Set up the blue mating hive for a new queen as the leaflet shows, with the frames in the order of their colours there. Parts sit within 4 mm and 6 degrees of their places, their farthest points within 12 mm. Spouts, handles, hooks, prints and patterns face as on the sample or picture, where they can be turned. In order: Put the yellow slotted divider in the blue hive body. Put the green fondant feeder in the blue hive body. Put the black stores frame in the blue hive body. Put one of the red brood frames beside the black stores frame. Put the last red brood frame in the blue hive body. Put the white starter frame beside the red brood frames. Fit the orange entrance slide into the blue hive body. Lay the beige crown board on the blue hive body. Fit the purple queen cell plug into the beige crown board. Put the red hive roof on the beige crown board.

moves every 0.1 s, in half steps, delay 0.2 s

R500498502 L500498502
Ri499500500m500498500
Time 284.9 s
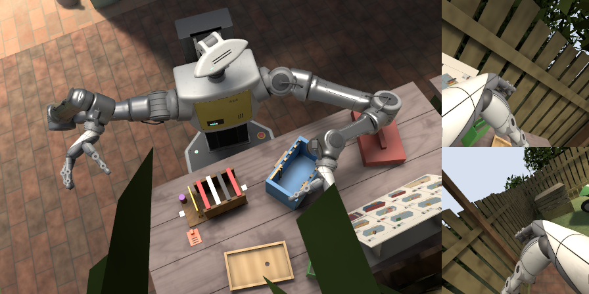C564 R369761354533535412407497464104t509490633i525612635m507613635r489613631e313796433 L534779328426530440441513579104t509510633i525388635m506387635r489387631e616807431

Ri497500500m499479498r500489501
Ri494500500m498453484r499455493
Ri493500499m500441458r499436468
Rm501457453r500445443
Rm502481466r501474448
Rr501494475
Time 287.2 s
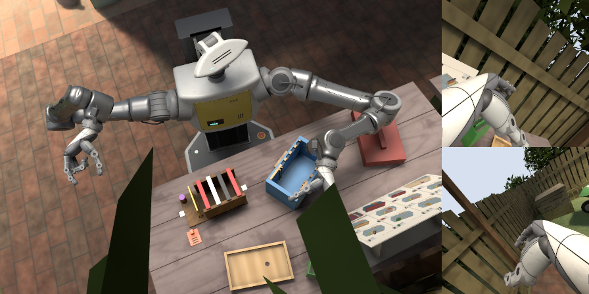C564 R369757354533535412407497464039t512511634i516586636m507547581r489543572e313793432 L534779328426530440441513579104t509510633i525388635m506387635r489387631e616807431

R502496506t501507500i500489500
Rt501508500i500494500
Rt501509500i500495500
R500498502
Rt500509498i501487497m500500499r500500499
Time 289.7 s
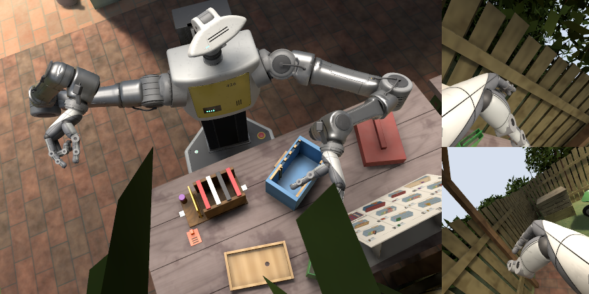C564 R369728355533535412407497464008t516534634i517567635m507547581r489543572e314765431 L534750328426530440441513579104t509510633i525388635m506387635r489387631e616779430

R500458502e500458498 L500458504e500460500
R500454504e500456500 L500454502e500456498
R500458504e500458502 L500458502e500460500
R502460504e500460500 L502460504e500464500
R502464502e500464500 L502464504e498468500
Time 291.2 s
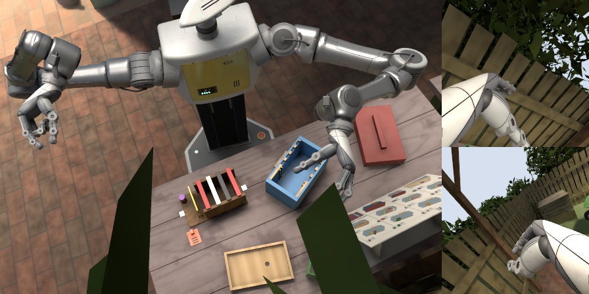C564 R369697355533535412407497464008t516534634i517567635m507547581r489543572e314734431 L534719328426530440441513579104t509510633i525388635m506387635r489387631e616748430

R502458504e500458500 L502458502e500460498
R502462502e500462500 L500462502e500464498
R500466502e500466500 L500466502e500468498
R500468502e498468502 L500470504e500472500
R500476504e498472504 L502476504e500476502
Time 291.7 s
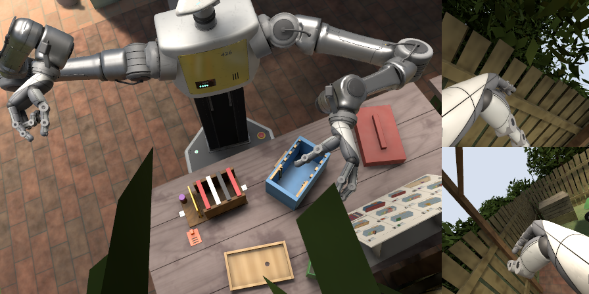C564 R369686355533535412407497464008t516534634i517567635m507547581r489543572e314723431 L534709328426530440441513579104t509510633i525388635m506387635r489387631e616737430

R500486504 L502486504e500486502
hold
hold
L500496502
hold
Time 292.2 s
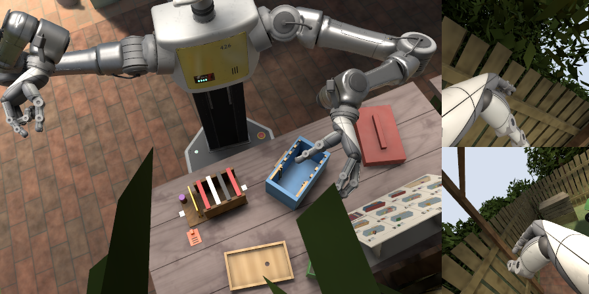C564 R368682355533535412407497464008t516534634i517567635m507547581r489543572e313718432 L534704328426530440441513579104t509510633i525388635m506387635r489387631e616732431

hold
B499502500
B495509500
B490520500
R508494510 B483532500
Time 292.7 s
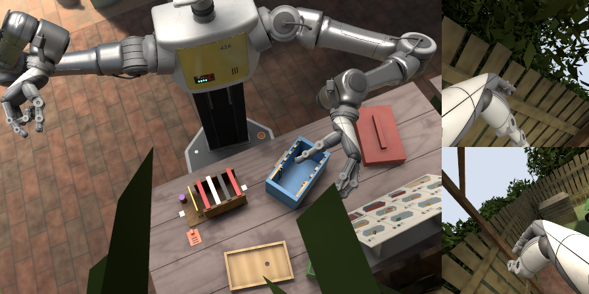C564 R368682355533535412407497464008t516534634i517567635m507547581r489543572e314718432 L534704328426530440441513579104t509510633i525388635m506387635r489387631e616732431

B478542501
B473550501
B470556500
B469559500
B469559501
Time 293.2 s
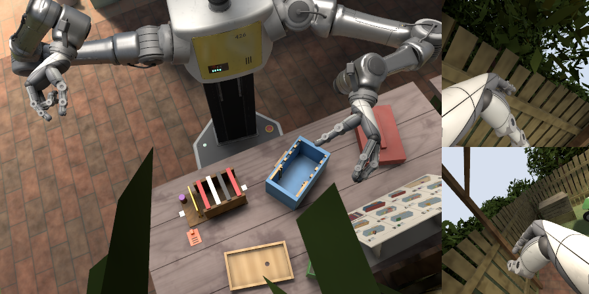C564 R384681367533535412407497464008t516534634i517567635m507547581r489543572e328717444 L549704341426530440440513579104t509510633i525388635m506387635r489387631e631732445

B470555501
B473550500
B477543500
B482534501
B488523501
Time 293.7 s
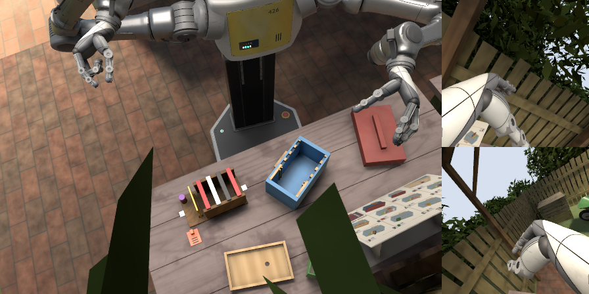C564 R409681389533535412407497464008t516534634i517567635m507547581r489543572e353718465 L574704362426530440440513579104t509510633i525388635m506387635r489387631e655732465

B495511500
hold
hold
hold
hold
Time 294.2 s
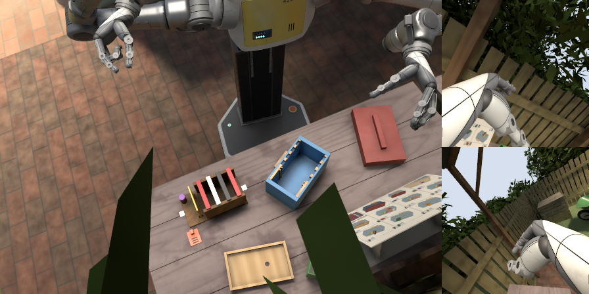C564 R418681396533535412407497464008t516534634i517567635m507547581r489543572e362718473 L584704370426530440440513579104t509510633i525388635m506387635r489387631e664732472

hold
hold
hold
hold
hold
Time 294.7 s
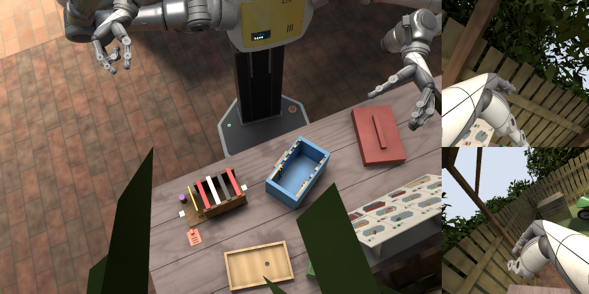C564 R417681396533535412407497464008t516534634i517567635m507547581r489543572e362718473 L583704370426530439440513579104t509510633i525388635m506387635r489387631e664732473

hold
hold
R500504500502500494500
R500514490505500482500
R495528478509498470500
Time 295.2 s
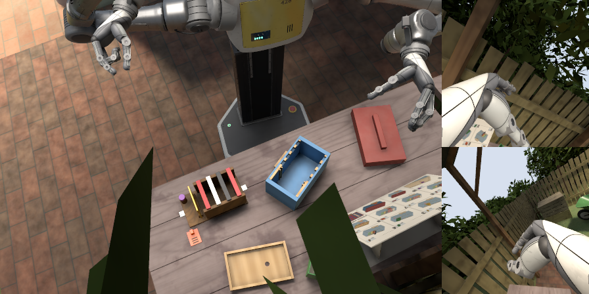C564 R417682396533535412407497464008t516534634i517567635m507547581r489543572e362718473 L583704370426530440440513579104t509510633i525388635m506387635r489387631e664732473

R493542466512500455500e498530492
R490558458517502441500
R492572450521504427500
R492586446526508417500e504548492
R493600442534514406500e503558486
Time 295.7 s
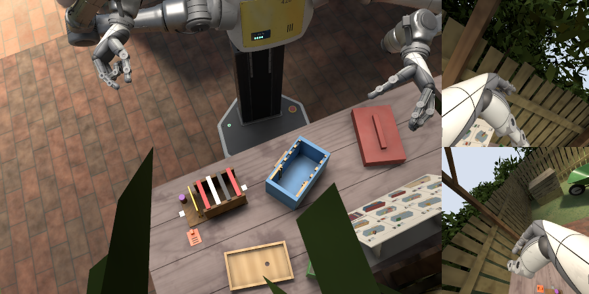C564 R416690389543530415411529465008t516534634i517567635m507547581r489543572e361723472 L583704370426530439440513579104t509510633i525388635m506387635r489387631e664732473

R497614438540522398500e505562484
R503626436547528394500e509568478
R509636440553534392500
R520646443561538393500
R530654451568542397500
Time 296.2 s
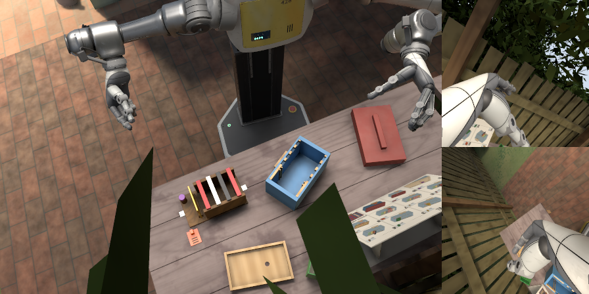C564 R416717373549515414463593495008t516534634i517567635m507547581r489543572e362739469 L583704370426530439440513579104t509510633i525388635m506387635r489387631e664732473

R538654458572544403500
R547652468574544411500
R553646476577542421500
R557638483575540431500e529558471
R560624491570536443500e527548475
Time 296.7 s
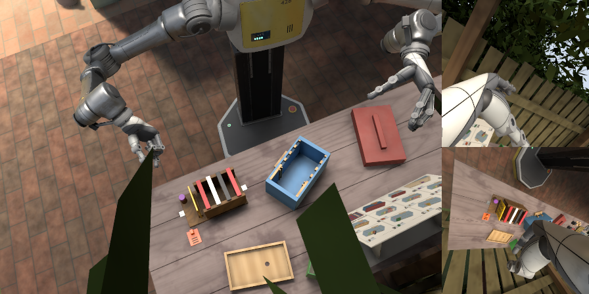C564 R423756360533530411554571544008t516534634i517567635m507547581r489543572e367756463 L582704370426530439440513579104t509510633i525388635m506387635r489387631e664732473

R556606500562530453500e523538479
R548586504552524464500e523536481
R538566504543518472500e519528483
R528546505531514481500e513520487
R516526505518508489500
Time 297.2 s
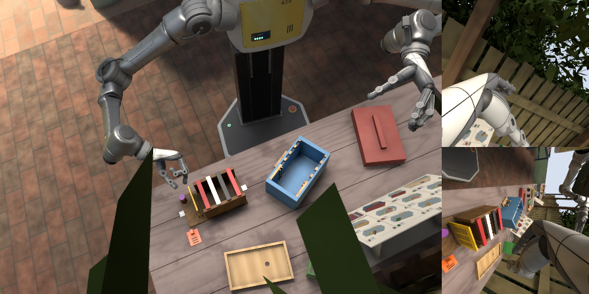C564 R436788357531563429589507545008t516534634i517567635m507547581r489543572e374769457 L583704370426530439440513579104t509510633i525388635m506387635r489387631e664732473

hold
hold
hold
hold
R500512500
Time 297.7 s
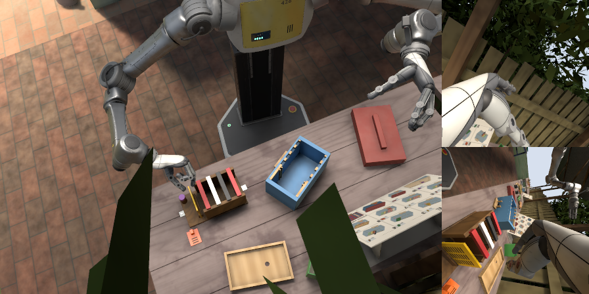C564 R440795358533570437592492539008t516534634i517567635m507547581r489543572e376771456 L583704370426530439440513579104t509510633i525388635m506387635r489387631e664732473

R500528498
R500550498
R498566496
R498572498
R498568498
R498558500500498502500
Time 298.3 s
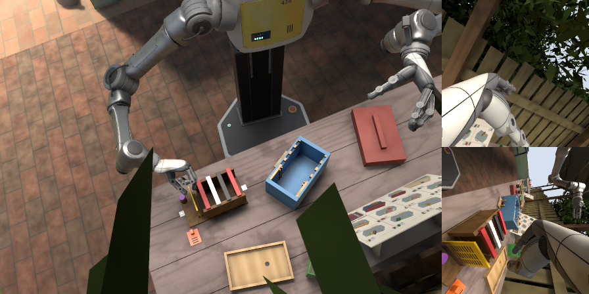C564 R440805357533570437592492539008t516534634i517567635m507547581r489543572e378776457 L583704370426530440440513579104t509510633i525388635m506387635r489387631e664732473

R500546502
R500534502
R500530502
R500526502
R500522504
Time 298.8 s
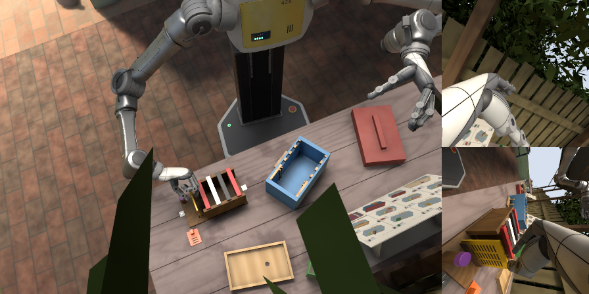C564 R440819356534570437591492540008t516534634i517567635m507547581r489543572e382782457 L583704370426530440440513579104t509510633i525388635m506387635r489387631e664732473

R500512504
hold
hold
R502498502
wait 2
R500498500
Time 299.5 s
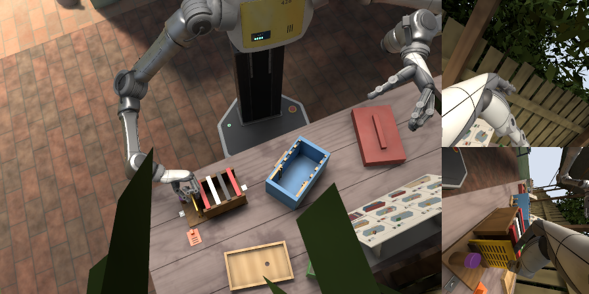C564 R440824357533571437591492540008t516534634i517567635m507547581r489543572e383784457 L583704370426530439440513579104t509510633i525388635m506387635r489387631e664732473

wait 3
Rt500503500i500497500
Rt501504500i501496500
hold
Rt501503500i501496500
Rt500503500i500496500
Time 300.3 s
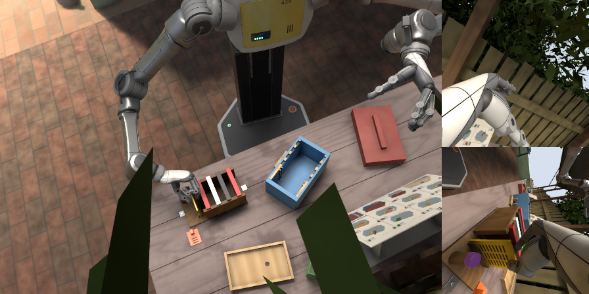C564 R440824356533571437591492540005t516536634i517565635m507547581r489543572e383784457 L583704370426530440440513579104t509510633i525388635m506387635r489387631e664732473

Ri500496500
Rt500503500i500496500
Rt500503500i500496500
Rt500501500
Rt500503499i501496498m500500499r500500499
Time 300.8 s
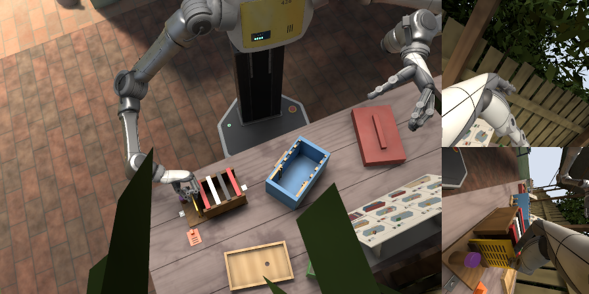C564 R440824356533571437591492540000t517539634i517560636m507547581r489543572e383784457 L583704370426530440440513579104t509510633i525388635m506387635r489387631e664732473

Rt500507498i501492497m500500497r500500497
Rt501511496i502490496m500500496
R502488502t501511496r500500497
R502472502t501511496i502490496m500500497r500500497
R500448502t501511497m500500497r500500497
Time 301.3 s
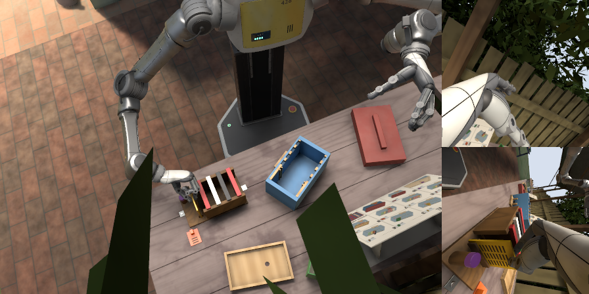C564 R440824356533571437591492540000t517540634i518558635m507547578r489544569e383784457 L583704370426530440440513579104t509510633i525388635m506387635r489387631e664732473

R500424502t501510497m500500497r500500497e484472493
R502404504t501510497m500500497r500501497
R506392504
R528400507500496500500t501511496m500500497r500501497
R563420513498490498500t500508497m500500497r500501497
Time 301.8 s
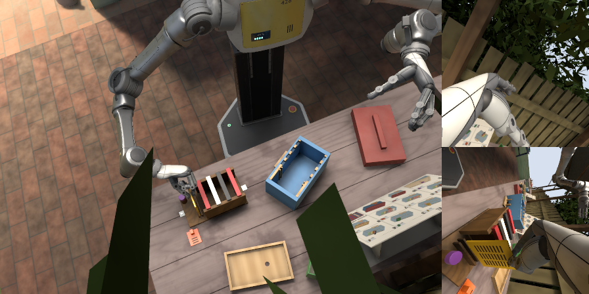C564 R440810356533571437591492540000t517541634i518558635m507547574r489544565e379778456 L583704370426530439440513579104t509510633i525388635m506387635r489387631e664732473

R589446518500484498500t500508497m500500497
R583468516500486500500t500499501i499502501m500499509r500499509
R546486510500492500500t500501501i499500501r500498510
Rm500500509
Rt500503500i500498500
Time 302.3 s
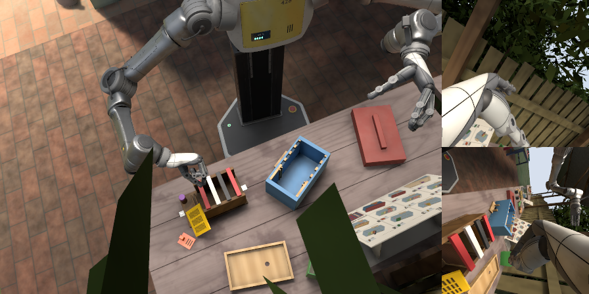C564 R455792359538571440588493547000t517543633i518556634m507547571r489545563e378771449 L583704370426530439440513579104t509510633i525388635m506387635r489387631e664732473

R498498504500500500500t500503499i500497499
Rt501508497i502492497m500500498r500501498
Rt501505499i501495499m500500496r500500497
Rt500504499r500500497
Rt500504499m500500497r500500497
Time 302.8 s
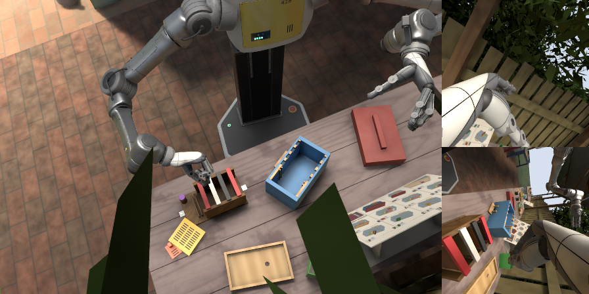C564 R456792360538571441587493548000t517543634i518556635m507547580r489543571e378771448 L582704370426530439440513579104t509510633i525388635m506387635r489387631e664732473

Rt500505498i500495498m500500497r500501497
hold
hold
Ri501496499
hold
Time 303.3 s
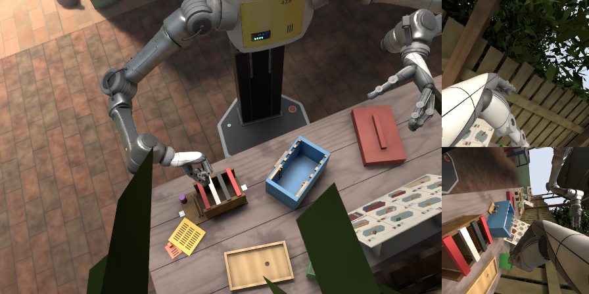C564 R456792360538571441587493548000t517543634i518556636m507547574r489544566e378771448 L583704370426530440440513579104t509510633i525388635m506387635r489387631e664732473

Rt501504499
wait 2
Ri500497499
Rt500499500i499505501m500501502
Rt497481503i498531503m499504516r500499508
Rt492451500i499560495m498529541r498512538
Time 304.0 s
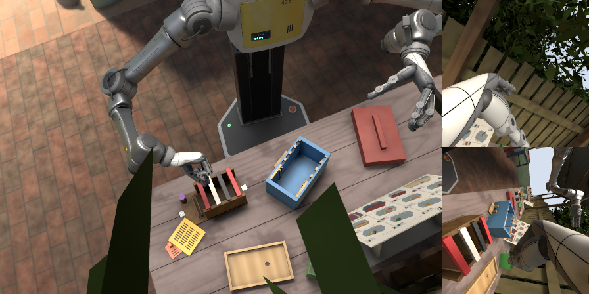C564 R456792360538571441587493548000t517543634i518555636m507547574r489544566e378771448 L583704370426530440440513579104t509510633i525388635m506387635r489387631e664732473

Rt490428486i504579478m499572543r497554555
Rt492438479i507558475m498586523r499593536
Rt496464482i507531480m501565501r500586507
Rt498484489i505508492m502529492r503550487
Rt500494495i502502496m502512494r502516491
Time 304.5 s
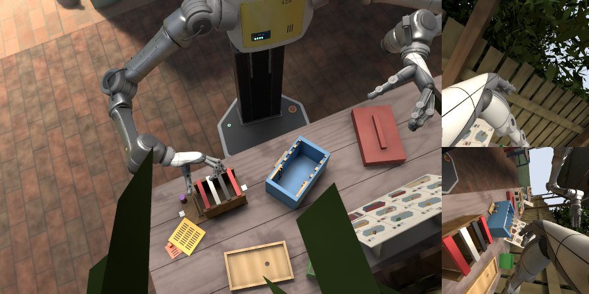C564 R456792359538571441587493548104t507476626i520634621m505609623r486590623e378771448 L583704370426530440440513579104t509510633i525388635m506387635r489387631e664732473

Ri501501498r501506496
Ri500498502m500502500r500502500
R498502498502504500500t500502501i500494506m500495505r500497504
R496508494506508500500t501506504i500490509m500491509r500492508
R489520486512514501500t501508508i500489510m500489510r500489509
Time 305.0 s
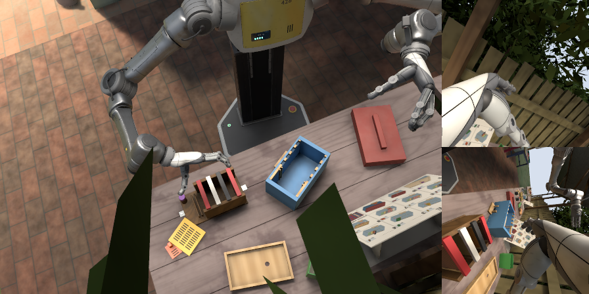C564 R456792359538571441587493548104t506461615i525642612m507642613r489642609e378771448 L583704370426530440440513579104t509510633i525388635m506387635r489387631e664732473

R485528479518522503500t501511509i500489509m500489509r500489509
R481536471522528503500t501511508i500489509m500489509r500489509
R479538469524530503500t501512506i500488508m500489508r500489508
R477542469524530503500t501509504i500493504m500492505r500488507
R477540469524532503500t501506502i500493503m500494503r500494503
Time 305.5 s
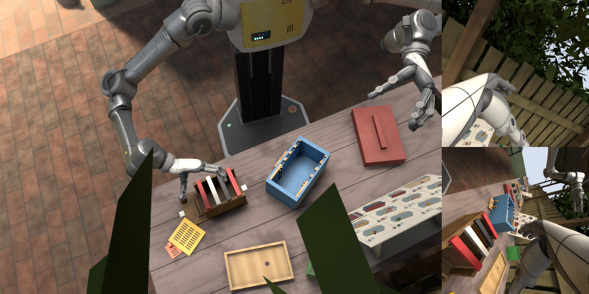C564 R453798355529578445594489533104t507472624i525627627m506627627r489629622e378770446 L583704370426530439440513579104t509510633i525388635m506387635r489387631e664732473

R477542467524532503500t500503501i500496502m500496502r500496503
R479540467524532503500t500503501
R479542467524530503500t499497498i501500500m500499500
R477540467526530503500t500499499i501500500m500499500
R477542467526532503500t500502501
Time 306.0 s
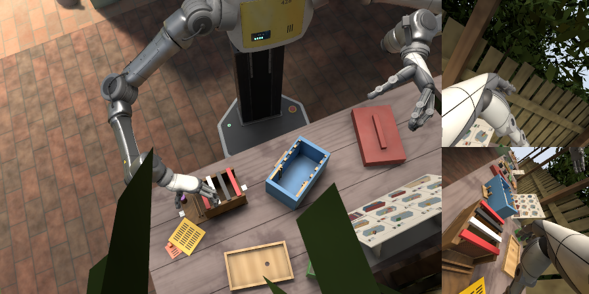C564 R446810346513590458599487503104t508483629i525616633m506617633r489618629e380768441 L583704370426530439440513579104t509510633i525388635m506387635r489387631e664732473

R477540467524532503500t500507503i500497501m500498501
R477542467524532503500t500511504i499495502m500497501
R477542467524530503500t500501500i499501500m500501500
R477542467524530503500r500500499
R476542465524532505500t499496499i500503499
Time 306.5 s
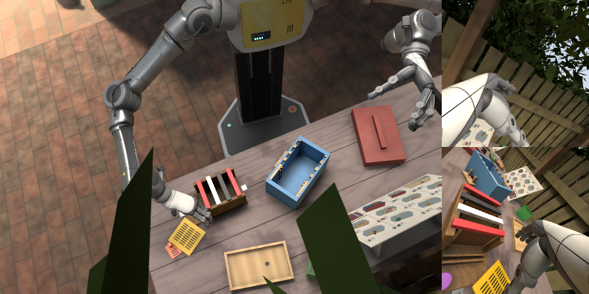C564 R440822338503598478596491473104t509488631i525614633m506615634r489617630e385768432 L583704370426530439440513579104t509510633i525388635m506387635r489387631e664732473

R479540467522530505500t500499500
R479536469520528503500
R483528477516522501500r500500501
R489520484512516501500
R494510492506508502500
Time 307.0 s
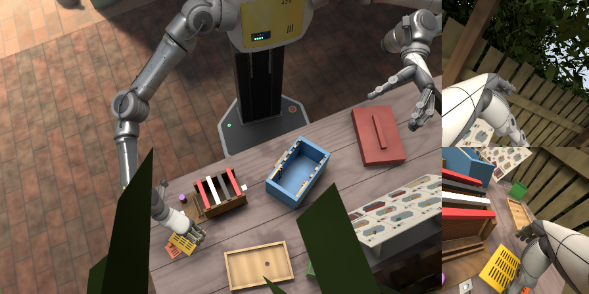C564 R433833330498600500585502448104t508486631i525616633m506617633r489617629e393768422 L583704369426530439440513579104t509510633i525388635m506387635r489387631e664732473

hold
R500496502500500502500
hold
hold
R500510502498500500500
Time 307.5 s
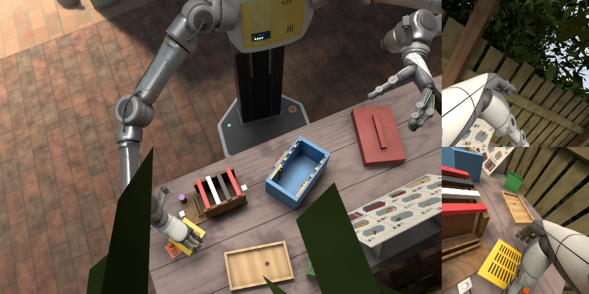C564 R431836328497600507581506442104t508487631i525616633m506617633r489617630e397768418 L583704370426530439440513579104t509510633i525388635m506387635r489387631e664732473

R500524502498500498500
R500534504498500498500
R500534502496500498500
R500530504
R500524504
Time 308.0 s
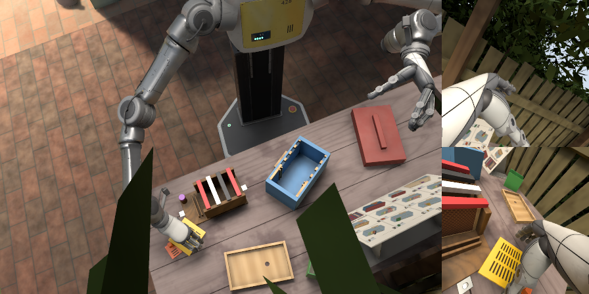C564 R431840327498600506581505442104t508487631i525616633m506617633r489617630e398771418 L583704370426530439440513579104t509510633i525388635m506387635r489387631e664732473

R502520502
R502518502500500500500
R502510502
hold
hold
